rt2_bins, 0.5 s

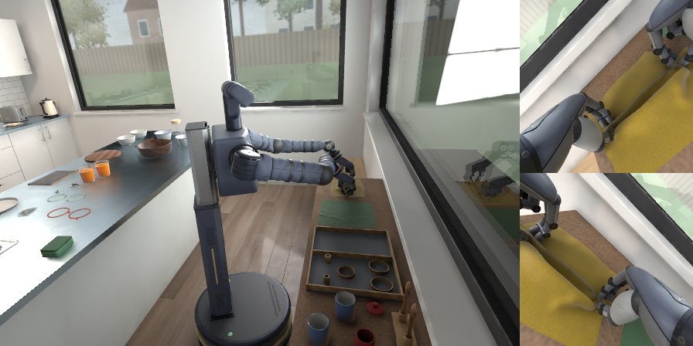R 616 75 14, 4 -1 -100, 97 -25 4, 4, tips 16 35 123, 23 52 125, 6 56 125, -10 41 60, -22 40 54. L 690 249 14, 3 -3 -100, -82 57 -4, 7, tips 16 -37 122, 24 -59 125, 6 -58 125, -10 -41 62, -21 -40 56. Base. Camera -25 -1355 768, 12 92 -37, 99 -15 -7

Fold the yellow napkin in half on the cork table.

0 128 128 133 126 116 127 255 129 137 125 127 123 126 128 122 126 128 129 125 128 129 125 128 129 133 121 118 128 255 129 120 126 127 132 127 128 131 127 128 127 124 127 126 124 128 128 128
